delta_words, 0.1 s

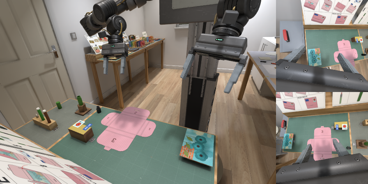R -123 194 582, -11 84 -54, -97 4 26, 70. L 169 163 351, -43 84 -32, -69 -8 71, 110. Camera 1265, -4 46 89, 100 8 0

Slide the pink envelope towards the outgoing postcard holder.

R right 18 down 3 near 14 tipaway 4 cw 4 L right 12 up 3 away 10 tipaway 1 ccw 8 tipright 4
